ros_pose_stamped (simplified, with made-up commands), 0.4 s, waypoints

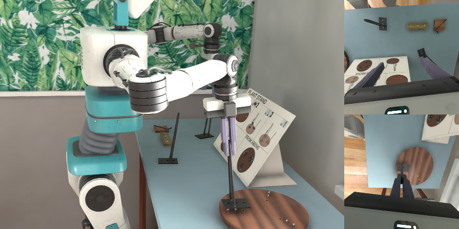R 338 -392 228, 13 -2 -99, 98 -13 13, 8. L 478 173 273, 0 0 -100, 0 100 0, 128. Base. Camera -122 -1397 666, 26 92 -29, 97 -26 3
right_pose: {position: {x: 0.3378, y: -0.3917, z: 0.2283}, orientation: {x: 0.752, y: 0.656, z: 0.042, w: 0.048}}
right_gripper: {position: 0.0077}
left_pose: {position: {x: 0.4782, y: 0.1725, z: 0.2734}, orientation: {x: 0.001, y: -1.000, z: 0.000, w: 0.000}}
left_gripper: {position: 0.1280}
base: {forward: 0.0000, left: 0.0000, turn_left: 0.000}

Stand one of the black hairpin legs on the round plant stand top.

right_pose: {position: {x: 0.3374, y: -0.3910, z: 0.2250}, orientation: {x: 0.751, y: 0.658, z: 0.043, w: 0.048}}
right_gripper: {position: 0.0000}
left_pose: {position: {x: 0.4780, y: 0.1726, z: 0.2735}, orientation: {x: 0.001, y: -1.000, z: 0.000, w: 0.000}}
base: {forward: -0.0001, left: 0.0000, turn_left: 0.000}
